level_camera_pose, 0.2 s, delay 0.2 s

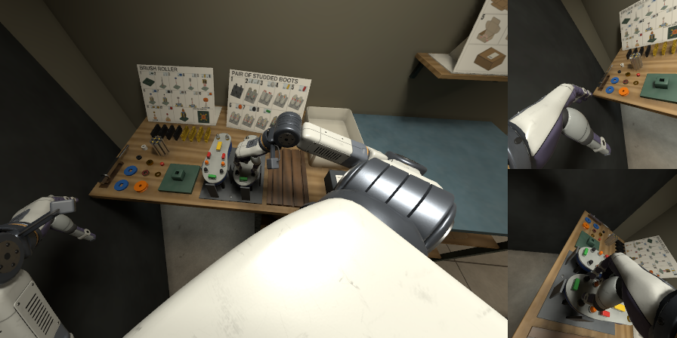R -26 489 355, -5 100 2, -97 -5 24, 19, tips 15 24 125, 15 71 126, 6 44 74, -10 40 66, -22 39 60. L -436 418 146, -4 98 20, 69 18 -70, 96, tips 15 12 123, 21 -106 124, 4 -106 125, -13 -107 122, -28 -104 102. Base. Head -40 54. Camera 671, 0 81 58, 100 0 0
R494622339495600502403495524019t500500500i500500500m500500500r500500500l500500500 L391605287496598520569518430096t500500500i500500500m500500500r500500500l500500500 B500500500 E500500

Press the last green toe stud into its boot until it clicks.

R514606348498600502413498550032t500492499i500508499 L391604287
